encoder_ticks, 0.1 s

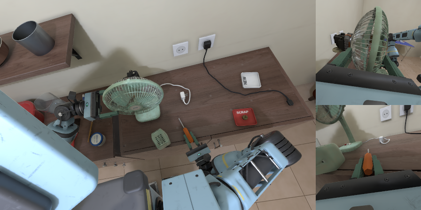R joints 63 67 -130 117 -85 -93 -45, 299 -325 11, 99 16 0, 16 -99 1, 25. L joints 67 18 -40 98 -72 57 -53, 476 -63 279, -11 -99 -7, -99 11 -3, 94. Torso joints 442. Base. Camera 168 -262 786, 42 5 -91, -26 -95 -18
2761,2808,564,3384,1086,993,1532,25,2812,2253,1590,3160,1232,2692,1445,94,442,0,0,2048

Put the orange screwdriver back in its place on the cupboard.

2761,2806,565,3378,1089,995,1543,40,2815,2251,1588,3157,1231,2692,1446,94,442,0,0,2048
